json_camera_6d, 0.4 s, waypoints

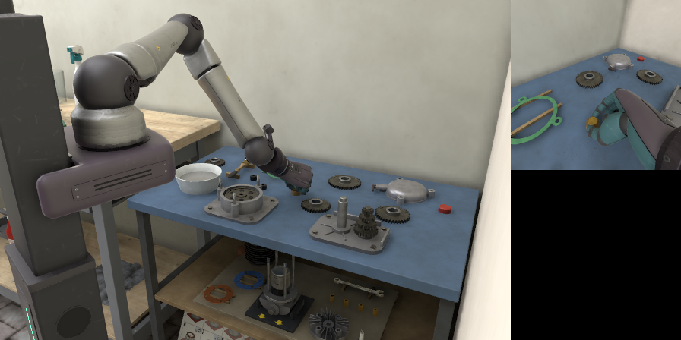R 124 47 1306, 0 54 84, 100 -2 1, 7, tips 15 31 124, 15 63 125, 6 44 72, -10 40 64, -21 39 58. Base. Camera 572, -1 -92 -38
{"arm": {"position": [0.124, 0.047, 1.306], "rotation": [-0.021, -0.842, 0.539, 1.000, -0.019, 0.008], "gripper": 0.007, "thumb": [0.015, 0.031, 0.124], "index": [0.015, 0.063, 0.125], "middle": [0.006, 0.044, 0.072], "ring": [-0.010, 0.040, 0.064], "little": [-0.021, 0.039, 0.058]}, "base": [0.000, 0.000, 0.000]}

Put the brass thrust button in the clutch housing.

{"arm": {"position": [0.123, 0.022, 1.294], "rotation": [-0.021, -0.842, 0.539, 1.000, -0.019, 0.009], "gripper": 0.000, "thumb": [0.016, 0.045, 0.120], "index": [0.017, 0.051, 0.121], "middle": [0.006, 0.044, 0.068], "ring": [-0.010, 0.040, 0.061], "little": [-0.020, 0.040, 0.054]}, "base": [0.000, 0.000, 0.000]}
